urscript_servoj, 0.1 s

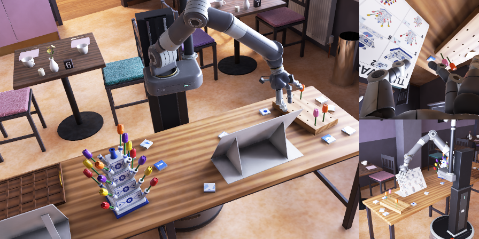R joints -26 41 45 104 -66 43 -47, 382 536 245, 19 24 -95, -73 68 2, 46, tips 0 -36 176, 30 125 157, 0 34 178, -30 124 157. Torso joints 817. Base. Camera 1730 -144 1296, -79 9 -60, 19 98 -10
servoj([-0.4574, 0.7189, 0.7776, 1.8171, -1.1526, 0.7540, -0.8144])
rq_move(177)
set_thumb([0.000, -0.036, 0.176])
set_index([0.030, 0.125, 0.157])
set_middle([0.000, 0.034, 0.178])
set_ring([-0.030, 0.124, 0.157])
set_torso([0.817])
set_base([0.000, 0.000, 0.0000])

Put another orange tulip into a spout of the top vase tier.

servoj([-0.5605, 0.8025, 0.7482, 1.7098, -1.1945, 0.7571, -0.8301])
set_base([0.000, 0.000, -0.0002])
